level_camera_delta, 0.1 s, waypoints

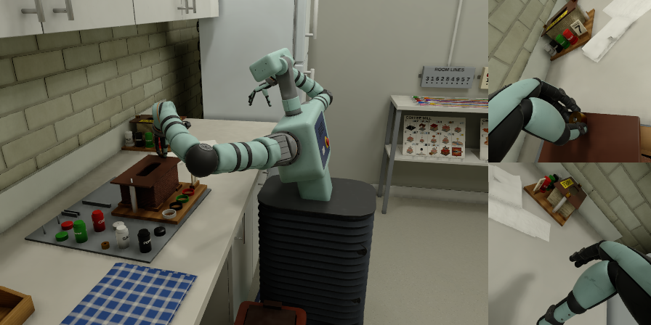R 74 447 1845, 0 100 0, -95 0 30, 81, tips 13 -10 103, 18 89 104, 3 90 105. L -303 498 1303, -1 100 0, 51 0 -86, 12, tips 16 -26 104, 21 -53 105, 4 -50 104. Base. Camera 640, 0 38 93, 100 1 0

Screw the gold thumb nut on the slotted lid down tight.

R501500501500500500500t500500500 L502500502500501499502t501501500i500498500m500499500 B500500500
